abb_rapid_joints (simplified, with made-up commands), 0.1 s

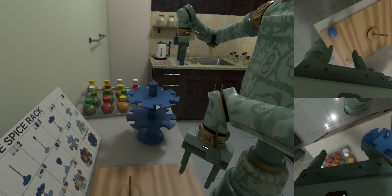R joints 41 61 -29 124 140 -150 110, 353 -329 322, 0 0 -100, 0 100 0, 110. L joints 62 52 -95 121 76 -92 -16, 352 226 134, 16 6 -98, 87 -48 11, 60. Torso joints 501. Base. Camera 476 561 510, 4 -90 -42, -100 -7 4
T_ROB_R: MoveAbsJ [40.5,60.9,-28.6,123.9,139.9,-149.8,109.6], v10, fine, tool0;
T_ROB_R: g_MoveTo 110.0;
T_ROB_L: MoveAbsJ [61.6,52.1,-94.8,120.8,75.8,-91.9,-15.5], v10, fine, tool0;
T_ROB_L: g_MoveTo 60.4;
Set_torso [501.4];
Set_base [0.0,0.0,0.0];

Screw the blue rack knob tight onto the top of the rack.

T_ROB_L: MoveAbsJ [58.8,55.7,-93.9,116.7,77.5,-85.8,-17.4], v300, fine, tool0;
